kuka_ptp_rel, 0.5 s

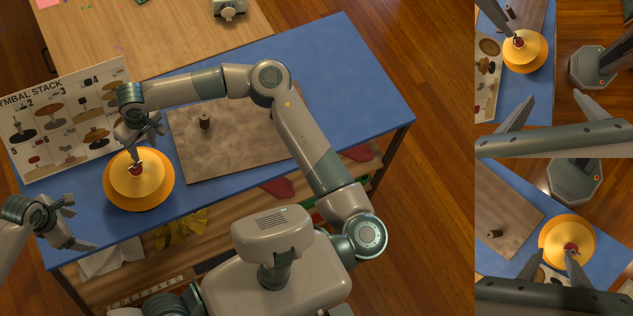R joints 103 -1 -96 79 -76 86 -126, 594 122 176, 0 0 -100, -40 92 0, 55. L joints 133 81 -121 129 113 -79 145, 423 355 202, 6 -34 -94, -99 -17 0, 100. Torso joints 625. Base. Camera -245 254 1719, 41 -21 -89, -41 -91 2

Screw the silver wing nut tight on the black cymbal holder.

R: PTP_REL {A1 -0.81, A2 -2.54, A3 1.75, A4 0.45, A5 -0.98, A6 0.83, A7 -14.39}
R: GRIP(54.5)
L: PTP_REL {A1 -0.02, A2 0.13, A3 -0.03, A4 -0.10, A5 0.00, A6 -0.05, A7 -0.19}
